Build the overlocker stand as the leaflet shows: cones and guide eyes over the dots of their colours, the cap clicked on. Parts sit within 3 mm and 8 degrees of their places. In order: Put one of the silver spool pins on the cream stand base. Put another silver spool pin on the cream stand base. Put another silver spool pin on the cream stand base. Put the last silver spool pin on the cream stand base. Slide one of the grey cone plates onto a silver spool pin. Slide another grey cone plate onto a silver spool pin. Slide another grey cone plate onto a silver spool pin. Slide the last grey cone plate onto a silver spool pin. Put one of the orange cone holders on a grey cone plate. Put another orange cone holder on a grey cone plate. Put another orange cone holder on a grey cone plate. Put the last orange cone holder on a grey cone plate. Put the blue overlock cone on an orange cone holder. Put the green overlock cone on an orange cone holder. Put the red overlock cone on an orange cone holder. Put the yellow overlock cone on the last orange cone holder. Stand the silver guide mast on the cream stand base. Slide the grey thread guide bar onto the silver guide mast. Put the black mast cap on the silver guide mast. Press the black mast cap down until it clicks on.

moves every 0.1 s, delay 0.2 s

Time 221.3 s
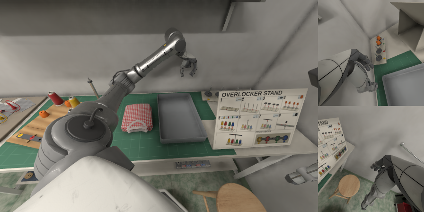C545 R579560259500600500599500490104t509490633i525612635m507613635r489613631e617480218 L546585403501600501405501469047t513481634i526418636m507418635r489457571e448578360

B479495579
B480496573
B482497567
B483497560
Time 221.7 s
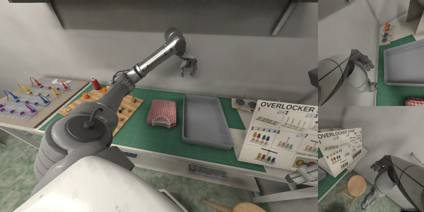C545 R579560259500600500599500490104t509490633i525612635m507613635r489613631e617481218 L546585403501600501405501469047t513481634i526418636m507418635r489457571e450578360

B486497552
B488498543
B491499533
B494499522
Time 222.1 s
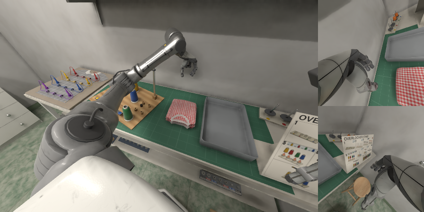C545 R579560259500600500599500490104t509490633i525612635m507613635r489613631e618481217 L546585403501600501405501469047t513481634i526418636m507418635r489457571e452578361

B497500510
hold
hold
hold
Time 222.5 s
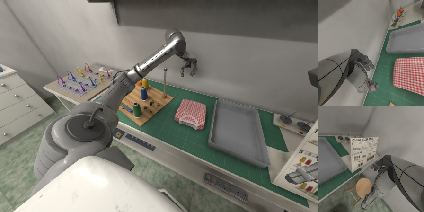C545 R579560259500600500599500490104t509490633i525612635m507613635r489613631e618481216 L546585403501600501405501469047t513481634i526418636m507418635r489457571e454578362

hold
L497491501
L493484505
L483483514500499500500
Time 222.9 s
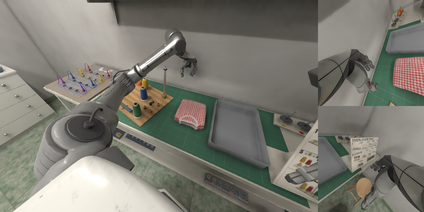C545 R579560259500600500599500490104t509490633i525612635m507613635r489613631e617480216 L546585403501600501405501469047t513481634i526418636m507418635r489457571e454578362

L472489523500497500500
L463496530500496500500
L458503532500495500500
L455508532500495500500
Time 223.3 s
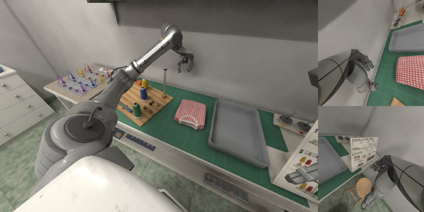C545 R579560259500600500599500490104t509490633i525612635m507613635r489613631e617481216 L537580411501600501406501467047t513481634i526418636m507418635r489457571e448573363

L454510531500495500500
L454512529500495501500
L454513526501495501500
L452513524501495500500
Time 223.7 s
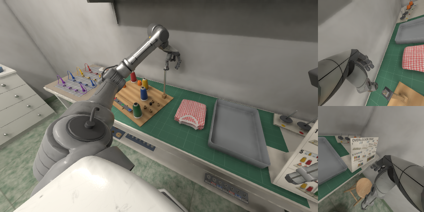C545 R579560259500600500599500490104t509490633i525612635m507613635r489613631e618481215 L519583424501600500408501461047t513481634i526418636m507418635r489457571e439573361

L451515523500495500500
L450515521500495501500
L450515519500495501500
L450515517501495501500
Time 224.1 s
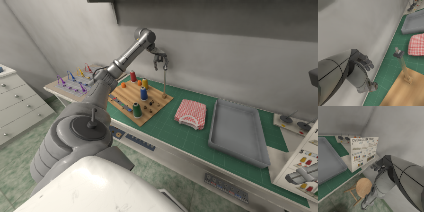C545 R579560259500600500599500490104t509490633i525612635m507613635r489613631e618481215 L499590435501600500411501454047t513481634i526418636m507418635r489457571e430573358

L449515515501495500500
L448515512500495500500
L447514511500495501500
L447515509500496501500
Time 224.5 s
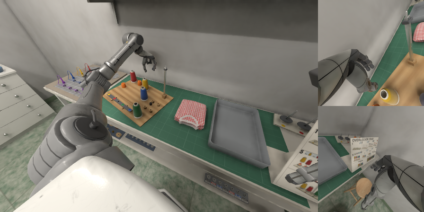C545 R579560259500600500599500490104t509490633i525612635m507613635r489613631e618481215 L477597443501600501415501448047t513481634i526418636m507418635r489457571e421574355

L447516507500495501500
L447517504500495500500
L447517502500495500500
L447518501500495501500
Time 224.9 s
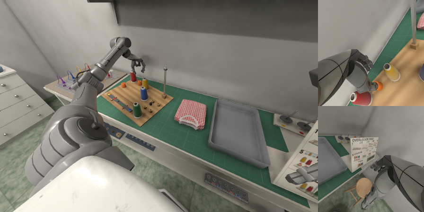C545 R579560259500600500599500490104t509490633i525612635m507613635r489613631e618481215 L455604447500600500418500442047t513481634i526418636m507418635r489457571e414574351

L449520500500496501500
L452523498500496501500
L456524497501496501500
L469525496
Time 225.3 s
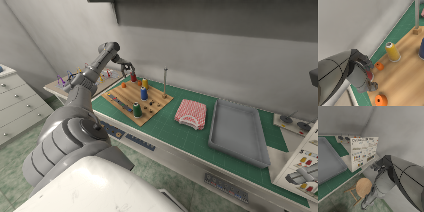C545 R579560259500600500599500490104t509490633i525612635m507613635r489613631e618481215 L433613448501600500422500437047t513481634i526418636m507418635r489457571e409574348

L483522497500499500500
L494514498
L499505498
L501500498
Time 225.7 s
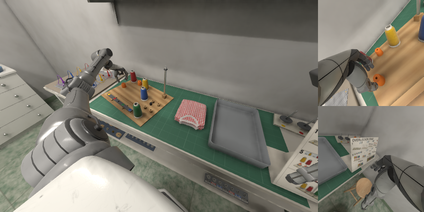C545 R580560259500600500599500490104t509490633i525612635m507613635r489613631e619481215 L422623447501600500424501435047t513481634i526418636m507418635r489457571e408577346

hold
hold
hold
L501506498
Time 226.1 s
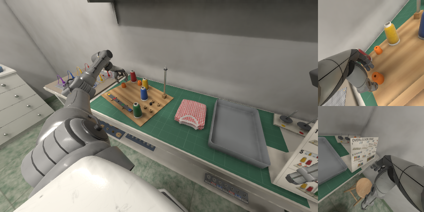C545 R579560259500600500599500490104t509490633i525612635m507613635r489613631e618481215 L422624447500600500424500435047t513481634i526418636m507418635r489457571e408577346

L501513499500500501500t500497500i500503500m500502500
L501518499t501494500i500506500m500505500
L501516499i500506500
L501509498t501495500i500507500m500505500
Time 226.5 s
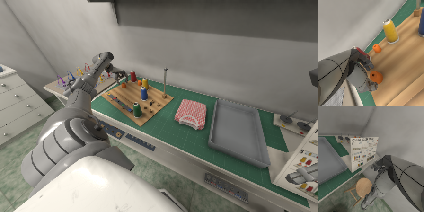C545 R579560259500600500599500490104t509490633i525612635m507613635r489613631e618481215 L422629447500600500424499435042t514478634i526420636m507420635r489457571e410579347

L500502498t501496500i500507500m500505500
L500498498t501496500i500507500m500505500
Lt500501500i500502499m500505500
Lm500505500
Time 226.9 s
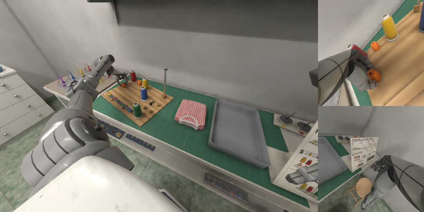C545 R579560259500600500599500490104t509490633i525612635m507613635r489613631e618481215 L422632447500600500424500435031t514474634i526427636m507427635r489457571e410581347

Lm500505500
Lt501493499i500504500m500501500
Lt501486497i499507499m499502498r500500498
Lt501486497r500500497
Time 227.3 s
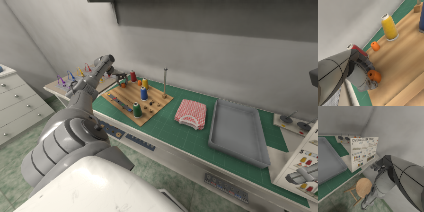C545 R579560259500600500599500490104t509490633i525612635m507613635r489613631e618481215 L422632447500600500424500435031t514476634i526429635m507430636r489457571e410581347

Lt501488498m499504498r500500497
Lt501489498i499507498r500500497
Lt501489498m500504499r500500497
L501497498t501489498r500500497
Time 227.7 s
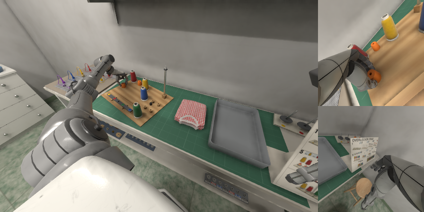C545 R579560259500600500599500490104t509490633i525612635m507613635r489613631e618481215 L422632447500600500424500435029t515474634i526429636m506429635r489456568e410581347

L501489498t501489498r500500497
L503479498t501489498r500499497
L512468498t501489498r500499497
L523462499t500489498
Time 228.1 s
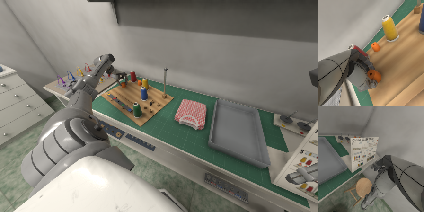C545 R579560259500600500599500490104t509490633i525612635m507613635r489613631e618481215 L423628447500600500424499435029t514474634i526429636m506430635r489456564e409579346

L534461499500501500500t500489498m500503499r500499498e503488505
L544464498500502500500t500489498e506490505
L550469497t500489498r500499499
L552474496500502499500t500487497i499508498r500499499
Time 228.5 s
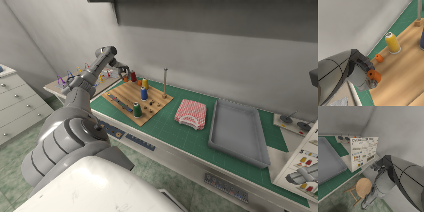C545 R580560259500600500599500490104t509490633i525612635m507613635r489613631e618481215 L436613447499600500423499436029t514474634i526429636m506430635r489455561e409575348

L554478494500502499500t501486497m500504498
L555480493500502499500t500487497
L556482491500502499500t500488498m500503499
L555483489500502499500t500487497m500504499
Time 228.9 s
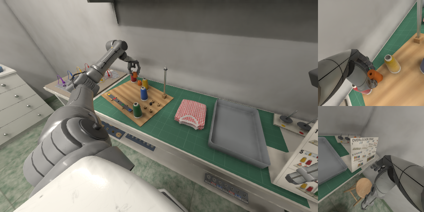C545 R579560259500600500599500490104t509490633i525612635m507613635r489613631e618481215 L458604446499600500422499438028t515474634i526429636m507430635r489454560e414574351

L555485487500502500500t500488497m500503499
L555485485501502500500t500487497m500504499
L555485483501502499500t500485497i498509498m500505499
L554485481500502499500t500485496m500505498
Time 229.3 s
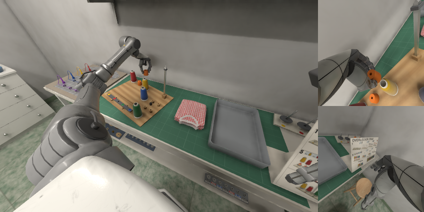C545 R579560259500600500599500490104t509490633i525612635m507613635r489613631e618481215 L478598442499600500420499440029t515474634i526429636m507429635r489454560e420575354

L553486480500502499500t500485496i498510497
L552486478500502500500t500485497
L552486476500502500500t500485497
L551485474500502499500t500485497
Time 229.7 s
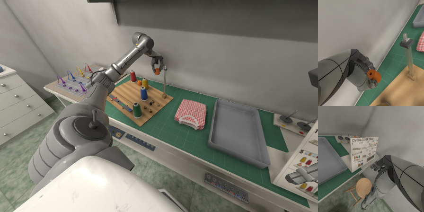C545 R579560259500600500599500490104t509490633i525612635m507613635r489613631e618481215 L503592434499600500419500442028t515474634i526429636m507430635r489454560e431576358

L550485473500503499500t500484497m500504499
L549486471t500484497
L549487469500502500500t500485497
L548488468500502500500t500485496
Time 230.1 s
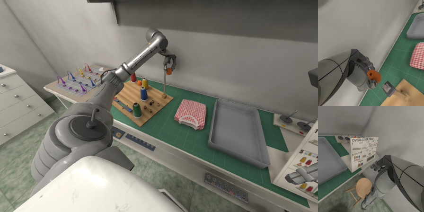C545 R579560259500600500599500490104t509490633i525612635m507613635r489613631e618481216 L524587423500600500417500445028t515474635i526429635m507430635r489454560e443577361

L547489466500503499500t500485496
L545491464t500485496
L542494465500502500500t500485496
L538498467t500485496
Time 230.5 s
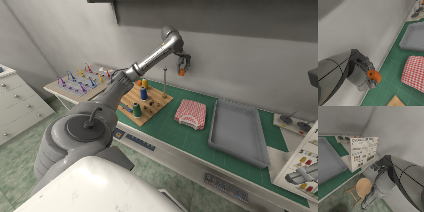C545 R579560259500600500599500490104t509490633i525612635m507613635r489613631e617480216 L544583410500600500415500447028t515474634i526429635m507430635r489454560e455577362

L528504475t500485496
L517509484t499485496
L507507492499501499500t499485496
Lt499485496
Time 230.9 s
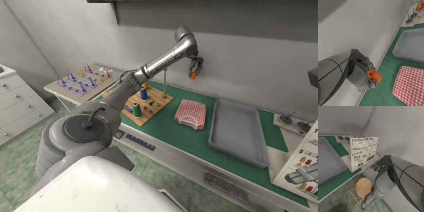C545 R579560259500600500599500490104t509490633i525612635m507613635r489613631e617480216 L556584400499600500415500448028t515474634i526429635m507430635r489454560e463579362

Lt499485497
Lt499485497
Lt499485497
Lt499485496
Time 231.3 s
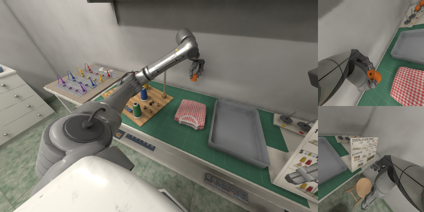C545 R579560259500600500599500490104t509490633i525612635m507613635r489613631e617480216 L557585399500600500414500449028t515474634i526429635m507430635r489454560e463580362

L500500499t499485496
L499500500t499485496
L499500499501500501500t499485496
Lt499485497
Lt499485497
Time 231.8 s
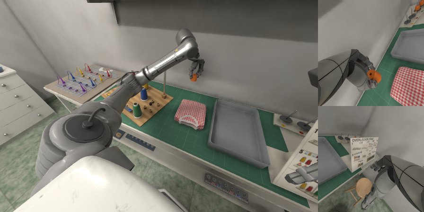C545 R579560259500600500599500490104t509490633i525612635m507613635r489613631e617481216 L556586399500600500414500449028t515474634i526429635m507430635r489454560e463580362

L500498499t499485497
Lt499485496 B501500497
Lt499485496 B504499488
Lt499485496 B508498474
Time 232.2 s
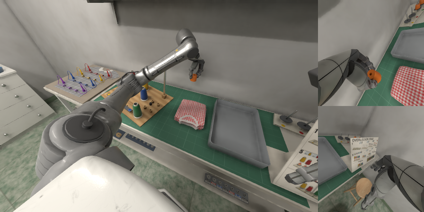C545 R579560259500600500599500490104t509490633i525612635m507613635r489613631e618481215 L556586399499600500414500449028t515474634i526429635m507430635r489454560e463579362

Lt499485497 B513497460
Lt498485497 B516496448
Lt498485497 B519495438
Lt498485496 B522494430
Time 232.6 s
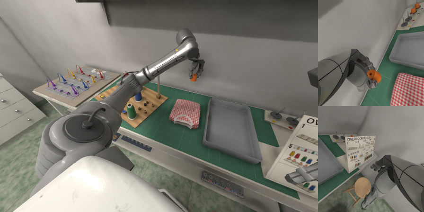C545 R579560259500600500599500490104t509490633i525612635m507613635r489613631e619481214 L557585400500600500414500449028t515474634i526429635m507430635r489454560e468579363

Lt498485496 B524493424
Lt498485496 B524492422
Lt498485496 B524493422
Lt498485497 B523493425
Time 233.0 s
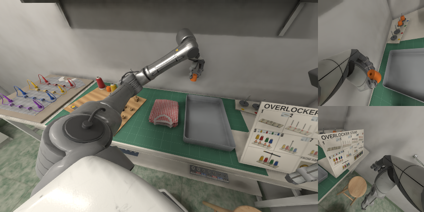C545 R579560259500600500599500490104t509490633i525612635m507613635r489613631e619481213 L557586399499600500414500449028t515474634i526429635m507430635r489454560e469579363

Lt498485497 B521494431
Lt498485497 B518495441
Lt498485496 B515496451
Lt498485496 B512497463
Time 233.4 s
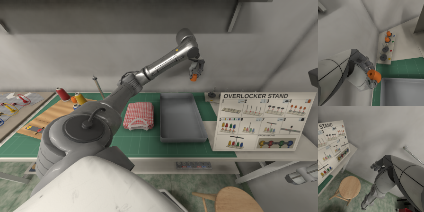C545 R579560259500600500599500490104t509490633i525612635m507613635r489613631e618480214 L556586399499600500414499449028t515474634i526429635m507430635r489454560e466579363

Lt498485496 B507498477
L499499499500500499500t498485497 B503499490
L498499499t498485497
Lt498485497
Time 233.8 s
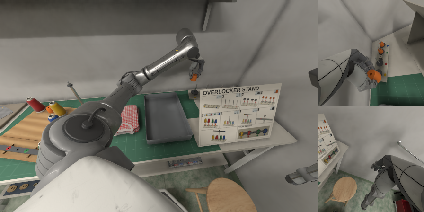C545 R579561259500600500599500490104t509490633i525612635m507613635r489613631e617480215 L556586399499600500414499449028t515474634i526429635m507430635r489454560e462579362

Lt498485496
Lt498485496
Lt498485496
Lt498485496
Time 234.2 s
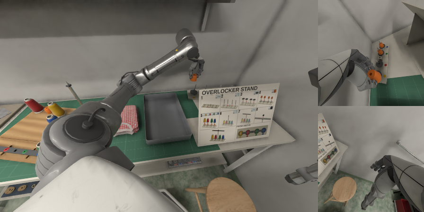C545 R579560259500600500599500490104t509490633i525612635m507613635r489613631e618480216 L557585399500600500414500449028t515474634i526429635m507430635r489454560e463580362

Lt497485497m500504499
Lt497485497
Lt497485497i499510497
Lt497485496
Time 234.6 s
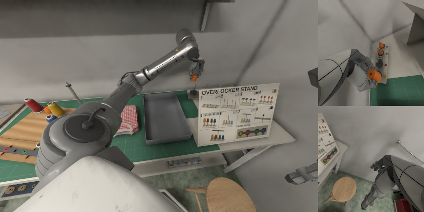C545 R579560259500600500599500490104t509490633i525612635m507613635r489613631e617481216 L557586399500600500414500449028t515474634i526429635m507430635r489454560e463580362

L502496500t497485496
L505491501t497485496
L513492505t497490498i498507498m500502499
L522499510t497490498
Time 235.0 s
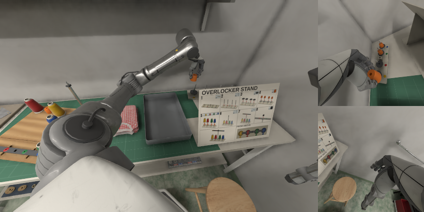C545 R579560259500600500599500490104t509490633i525612635m507613635r489613631e618481216 L557585400500600500414500449028t515474634i526429635m507430635r489454560e464579362

L532508515500501500500t497490498
L538513518t497488497i499508498
L542517520501501500500t497486497i499509498m500503499
L543519520501501500500t497485496i499510497m500504499
